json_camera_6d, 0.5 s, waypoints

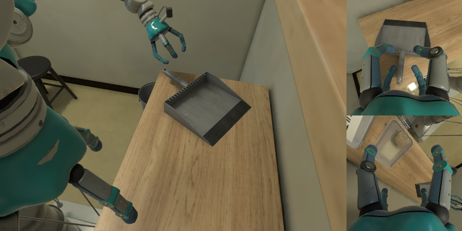R -117 90 237, -3 67 75, 21 -73 66, 126, tips 0 -73 123, 72 0 123, 0 72 123, -72 0 123. L 3 -207 746, 57 80 17, -6 25 -97, 54, tips 0 34 123, 34 0 123, 0 -34 123, -34 0 123. Camera 575, 3 -67 -75
{"right": {"position": [-0.117, 0.090, 0.237], "rotation": [-0.977, -0.176, 0.119, 0.211, -0.726, 0.655], "gripper": 0.126, "thumb": [0.000, -0.073, 0.123], "index": [0.072, 0.000, 0.123], "middle": [0.000, 0.072, 0.123], "ring": [-0.072, 0.000, 0.123]}, "left": {"position": [0.003, -0.207, 0.746], "rotation": [0.816, -0.543, -0.197, -0.065, 0.252, -0.966], "gripper": 0.054, "thumb": [0.000, 0.034, 0.123], "index": [0.034, 0.000, 0.123], "middle": [0.000, -0.034, 0.123], "ring": [-0.034, 0.000, 0.123]}}

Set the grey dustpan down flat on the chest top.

{"right": {"position": [-0.116, 0.090, 0.237], "rotation": [-0.977, -0.176, 0.119, 0.211, -0.726, 0.655], "gripper": 0.126, "thumb": [0.000, -0.073, 0.123], "index": [0.072, 0.000, 0.123], "middle": [0.000, 0.072, 0.123], "ring": [-0.072, 0.000, 0.123]}, "left": {"position": [0.002, -0.210, 0.743], "rotation": [0.818, -0.541, -0.194, -0.062, 0.253, -0.966], "gripper": 0.054, "thumb": [0.000, 0.034, 0.123], "index": [0.035, 0.000, 0.123], "middle": [0.000, -0.034, 0.123], "ring": [-0.034, 0.000, 0.123]}}
